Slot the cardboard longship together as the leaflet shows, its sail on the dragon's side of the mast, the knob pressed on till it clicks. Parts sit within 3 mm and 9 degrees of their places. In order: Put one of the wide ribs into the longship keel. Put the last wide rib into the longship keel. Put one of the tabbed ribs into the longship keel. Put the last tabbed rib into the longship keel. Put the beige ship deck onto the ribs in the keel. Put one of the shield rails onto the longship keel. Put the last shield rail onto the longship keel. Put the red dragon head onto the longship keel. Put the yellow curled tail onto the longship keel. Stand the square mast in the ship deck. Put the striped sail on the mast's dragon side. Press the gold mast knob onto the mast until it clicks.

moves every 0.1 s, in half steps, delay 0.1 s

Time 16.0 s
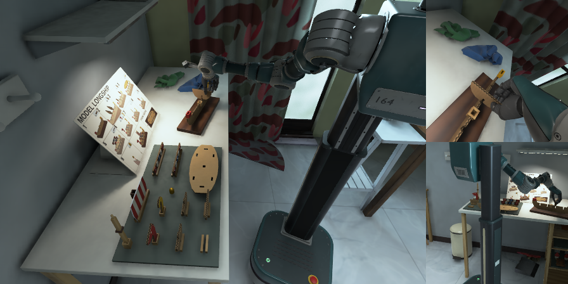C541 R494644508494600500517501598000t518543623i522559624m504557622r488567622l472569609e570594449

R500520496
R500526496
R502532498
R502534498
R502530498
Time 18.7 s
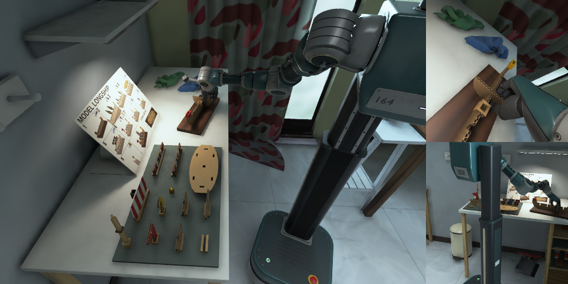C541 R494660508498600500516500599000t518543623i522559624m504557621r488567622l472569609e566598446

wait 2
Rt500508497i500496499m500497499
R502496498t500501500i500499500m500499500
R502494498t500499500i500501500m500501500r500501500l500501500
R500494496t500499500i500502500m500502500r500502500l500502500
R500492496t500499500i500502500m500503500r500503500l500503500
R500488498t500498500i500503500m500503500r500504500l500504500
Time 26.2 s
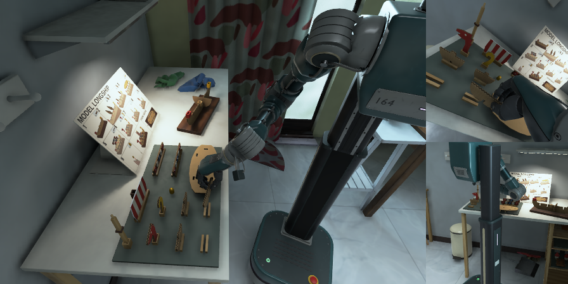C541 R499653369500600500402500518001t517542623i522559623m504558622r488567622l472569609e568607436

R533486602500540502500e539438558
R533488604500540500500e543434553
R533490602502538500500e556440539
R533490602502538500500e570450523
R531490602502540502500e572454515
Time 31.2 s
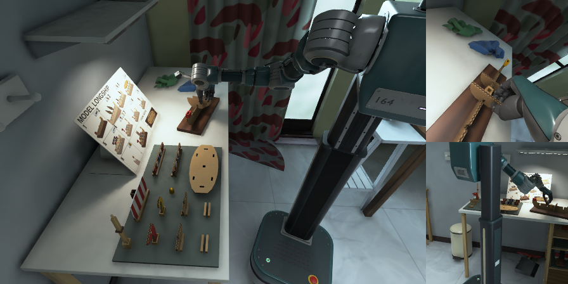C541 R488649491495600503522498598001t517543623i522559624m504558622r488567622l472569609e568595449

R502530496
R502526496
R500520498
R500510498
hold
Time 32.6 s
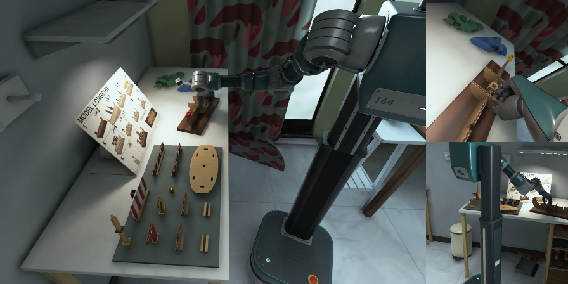C541 R488656491495600503522498598002t517542623i522559624m504558622r488567622l472569609e567597447

R500492498t500499500i500503500m500503500r500503500l500503500
R500488496t500498500i500503500m500503500r500504500l500504500
R502472496t500497500i500503500r500502500l500502500
R502458490500496500500t499491501i500503501m500503502r500499500l500499500e504482514
R498454462500484500500t498491501i499502501m500503502r500497500l500497500
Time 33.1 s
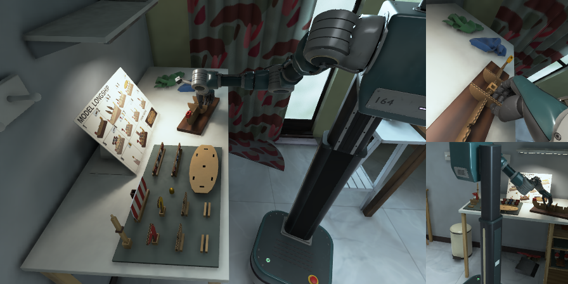C541 R488653491495600503522498598009t517538623i522563624m504562622r488571622l472573609e568597447

R495462430502472498500t498492501m500503502r500496500l500497500
R493476406502464498500
R493488398500460498500t499497500i500501500m500502501r500499500
R493498394500460500500e520502498
R493502394500460500500t500499500e514500500
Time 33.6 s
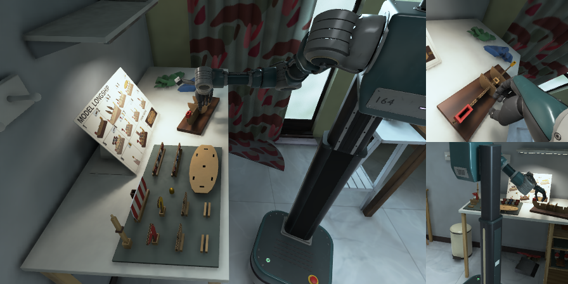C541 R487645474496600503497497600022t515528624i521565625m504565625r488567622l472570609e574595448

R493504396500460498500e508502498
R493504396498462498500e502504496
R491504394498462498500e496504496
R491504394500460500500e492504498
R491504394500460500500e488504498
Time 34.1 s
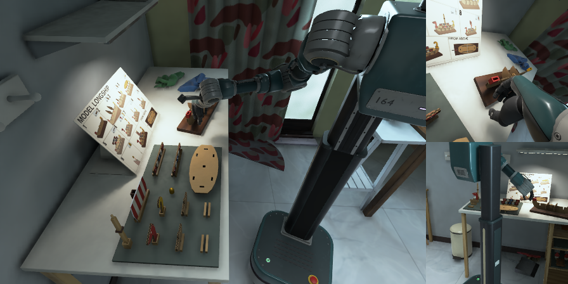C541 R485646448497600501464497593024t515527624i521566625m504566625r488567622l472570609e577596448

R493504396500460498500e482504498
R493504396500460498500e476504498
R493506396500462498500e470506498
R493506394500462498500e466508496
R491504394500460500500e460510494
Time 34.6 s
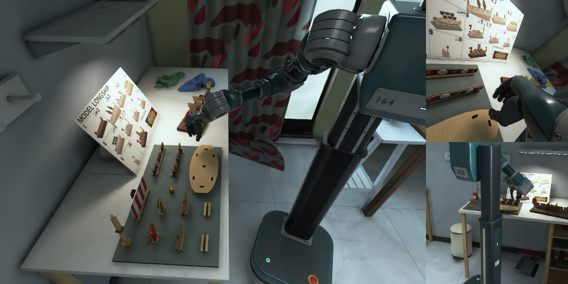C541 R483647421497600501433498575024t515527624i521566625m504566625r488567622l472570609e572597447

R491504394498460500500e458510492
R493504396498460498500e452510489
R493504396500462498500e446510485
R493504396500462498500e444510481
R493504394500460498500e442510477
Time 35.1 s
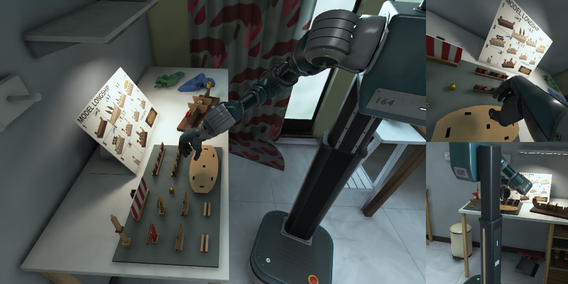C541 R481649395498600500412499547024t515527624i521566625m504566625r488567622l472570609e561599444

R493506396500460498500e440510475
R493510398500462500500e440512473
R493514402498464500500e444510469
R495518422500470498500
R497520444500480498500
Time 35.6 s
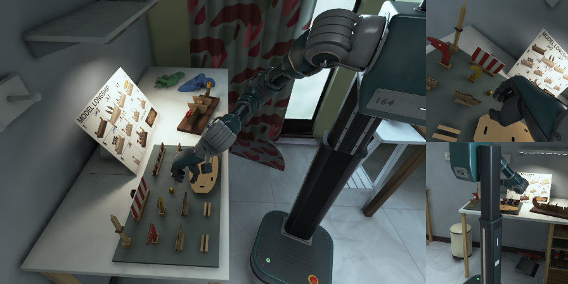C541 R478651368499600500401499515024t515527624i521566625m504566625r488567622l472570609e546602437

R500516472500490500500
R502506490
hold
R502498500498500500500
hold
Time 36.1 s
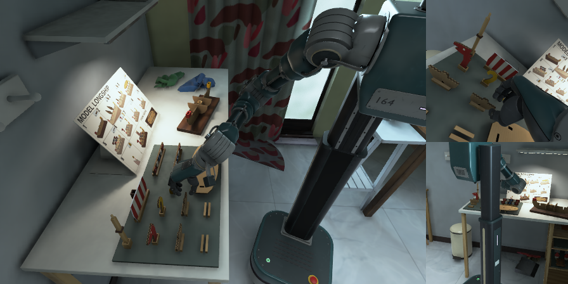C541 R478654361500600501400500505024t515527624i521566625m504566625r488567622l472570609e542604434

hold
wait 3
R502500502
hold
hold
hold
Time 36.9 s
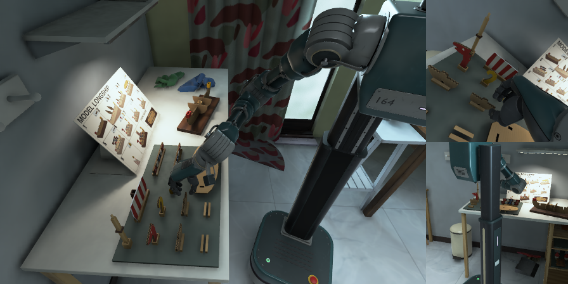C541 R478654361500600500400500505024t515527624i521566625m504566625r488567622l472570609e542604434

R504516500
R504532500
R504536500
R502530500
R502518500
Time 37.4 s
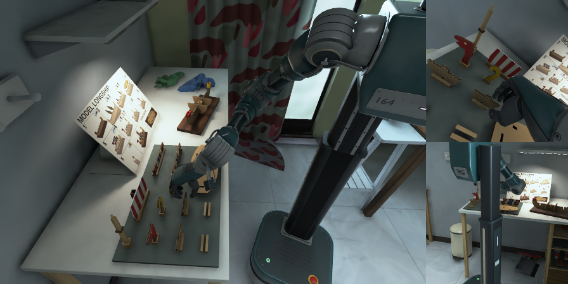C541 R478660362500600500400500505024t515527624i521566625m504566625r488567622l472570609e544605434

hold
hold
Rt501508500i500496500m500496501
Rt501513498i501492498m500492497
Rt502514498i501492498m500492497
Rt502514496i500492497m500492496
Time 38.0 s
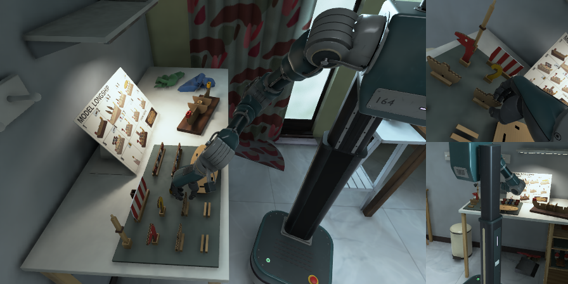C541 R478662362500600500400500505014t516534624i522562624m504562625r488567622l472570609e544605433

Rt502513496i499492497m500492496
Rt502515495i499492497
Rt502516494i499492497m501492496
Rt501517493
hold
hold
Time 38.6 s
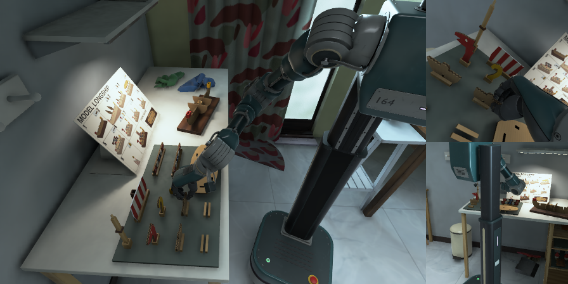C541 R478662362500600500400500505001t517542623i522558623m505557622r488567622l472570609e544605433

R504476504500504500500
R506452514500508500500e496486516
R515444546500516502500e516480532
R525454578500526502500e543478545
R533468600500532500500e565476547
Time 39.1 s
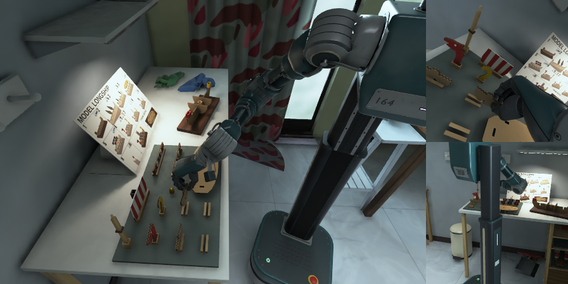C541 R480653368499600500401499513001t517542623i522558623m505557622r488567622l472570609e545603436

R533478606500534500500e573472545
R533486608502534500500e578470541
R533488606502534502500e580470535
R533488606500532502500e584472527
R533488606500532500500e588478515
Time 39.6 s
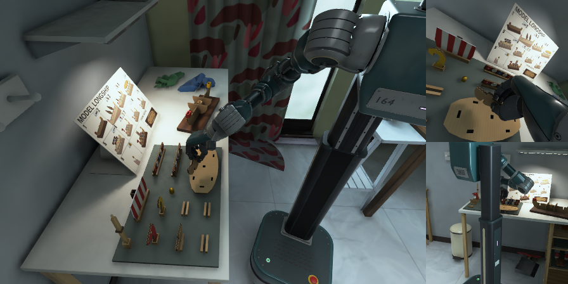C541 R488648395498600500409499542001t517542623i522558623m505557622r488567622l472570609e565596447

R533488606500534500500e586482507
R533490606502534500500e582484499
R531490608502534502500e570480501
R529488606502534502500e558472505
R525488608500534502500
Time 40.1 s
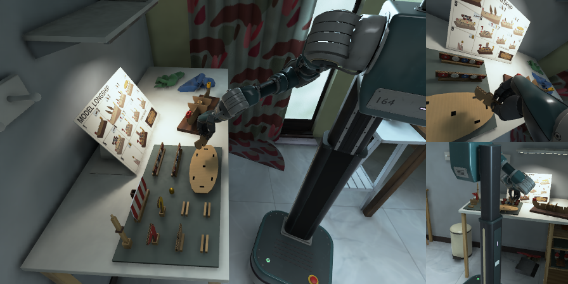C541 R496645423498600500425498567001t517542623i522558623m505556622r488567622l472570609e586590450

R521488608500532500500
R517488608500532500500e530490494
R513488608502534500500e520496496
R511488610502534502500e510502494
R505488610502534502500e500506496
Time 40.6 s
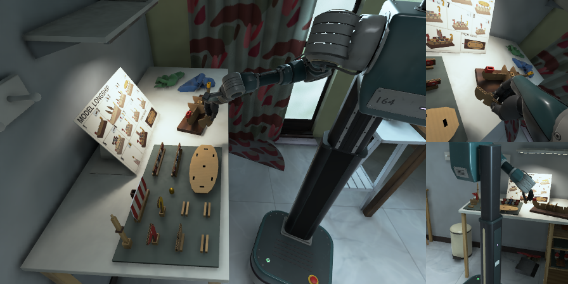C541 R500642452497600500448498586001t517542623i522558623m505556622r488567622l472570609e596585449

R503488610500534502500e490530484
R499488610500534500500e478546476
R501488610502534500500e466550476
R499486610502532500500e456536487
R499488610502532500500
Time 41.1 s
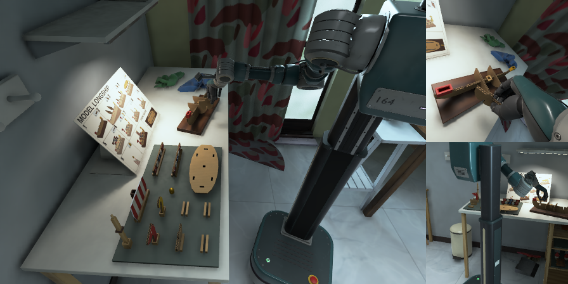C541 R501639481496600501476498597001t517542623i522558623m505556622r488567622l472570609e593592446

R499486610502534502500
R497488610502534502500e436504513
R497490610502534502500e428504513
R497502604502532500500
R497510596502530500500
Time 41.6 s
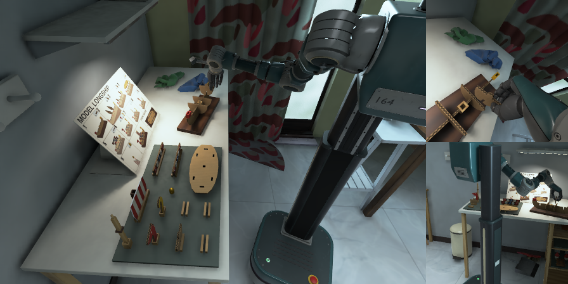C541 R500637510496600501505499600001t517542623i522558623m505556622r488567622l472570609e579595448

R499520570502522500500
R500526542502514500500
R500518516504508500500
R500506502
hold
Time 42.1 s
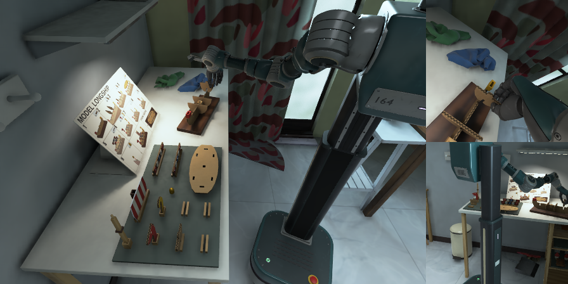C541 R500642524496600502520499598001t517542623i522558623m505556622r488567622l472569609e568592451

hold
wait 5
R500496496
hold
hold
R500498496
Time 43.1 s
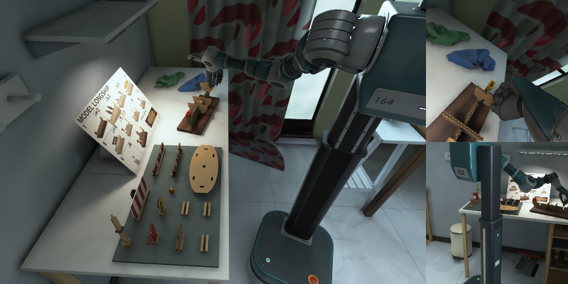C541 R500642523496600503520498598001t517541623i522558623m505556622r488567622l472569609e568593451

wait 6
R498502500496498502500
R496504500492498502500
R496506500492500502500
R498508500
R502512498498500500500
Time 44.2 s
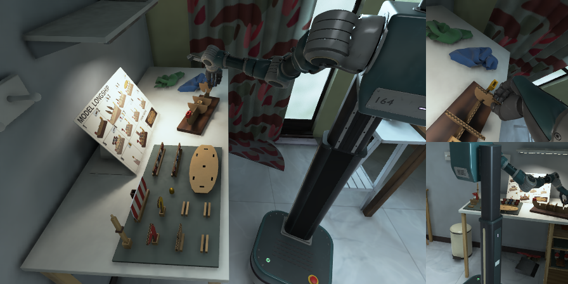C541 R498643524495600498520503598001t517541623i522558623m505556622r488567622l472569609e566592451

R502516496
R502522496
R502528498
R500532498
R500534496
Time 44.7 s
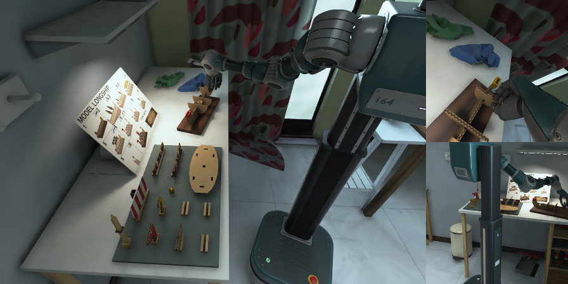C541 R499649524495600498520503598001t517542623i522558623m505556622r488567622l472569609e565593450

R500528496
R502522496
hold
hold
hold
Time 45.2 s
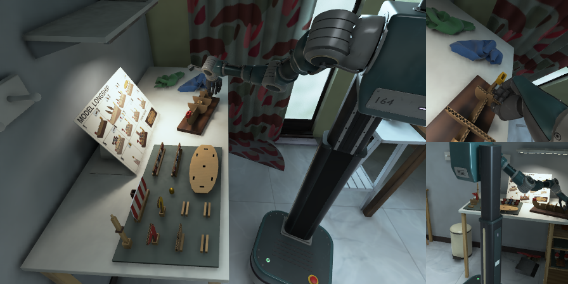C541 R499655524495600498520503598001t517542623i522558623m505556622r488567622l472569609e563595449

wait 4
Rt500508497i500496499m500496499
Rt500501500i500499500m500499500
R500496498t500499500i500501500m500501500r500501500l500501500
R500494498t500499500i500502500m500502500r500502500l500502500
R500492498t500498500i500502500m500502500r500503500l500503500
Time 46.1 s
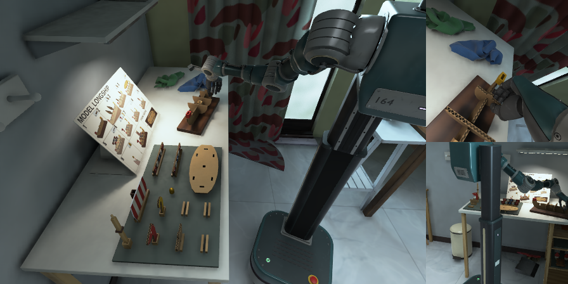C541 R499655524495600498520503598004t517540624i522559623m505557622r488567622l472570609e563595449

R502488498t500498500i500503500m500503500r500504500l500504500
R502474498t500497500i500503500m500503500
R502456492t499492500i500504501m500504501r500499500l501500500
R498444470500492500500t498491500m499504502r500497500l500497500
R497446444500484500500i499502501m499504502r500496500l500496500
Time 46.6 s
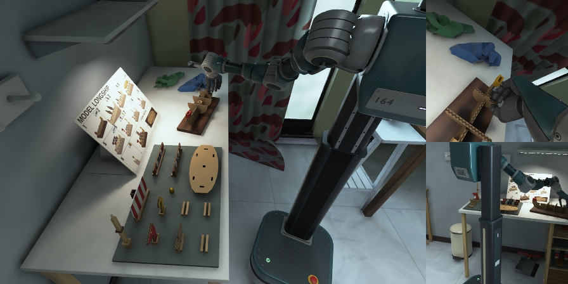C541 R498650524495600498520503598012t517535624i522563624m505562623r488571622l472574609e565594449

R493462416502478500500t499496501i499501501l500496500
R489480398502474500500m500502501
R487496388500472500500
R487502386500472500500e536518476
R487506386500472500500i500501500
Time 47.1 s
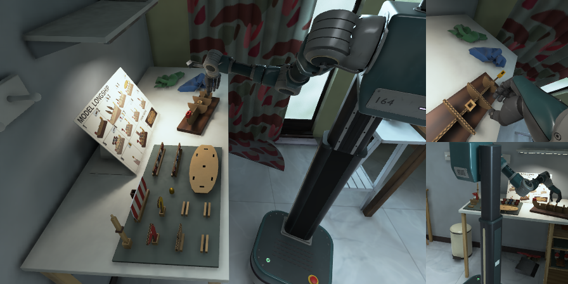C541 R496642503495600498501502600023t515528624i521566625m504566625r488567622l472569609e577598446

R487506388500470498500
R487508386498470498500
R485506386500472500500
R487504388500472500500
R487504388500472500500e512512484
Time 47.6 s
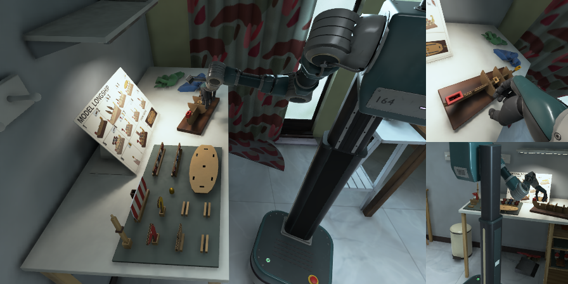C541 R493643475496600498476501597024t515528625i521567625m504566625r488567622l472569609e584603439

R487504388500472500500e506510488
R487506388500472500500
R487506388500470500500
R487506388500470500500
R487504388500472500500e486514486
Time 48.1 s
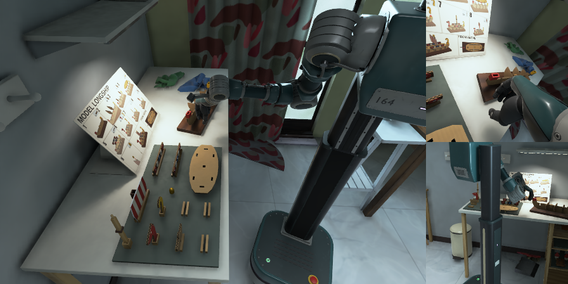C541 R489645446497600498452500588024t515528625i521567625m504566625r488567622l472569609e586606434

R487504388500472500500e480514488
R487504388500472500500e476516486
R487504390500472500500e466506500
R485504388500472500500e448488529
R487504390500472498500e429476543
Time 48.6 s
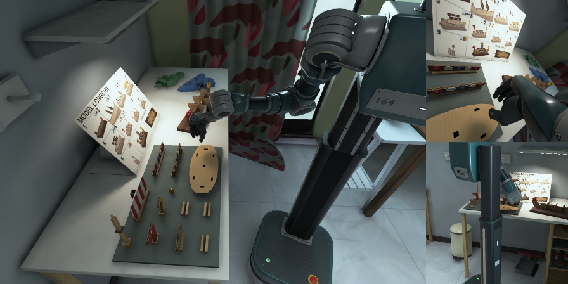C541 R486646418498600498432500573024t515528625i521567625m504566625r488567622l472569609e582610431

R489506390500472498500e430490521
R489506388500472500500e438508491
R489506386500470500500e442522473
R487504388500470500500e440522465
R487504390500472500500e440522461
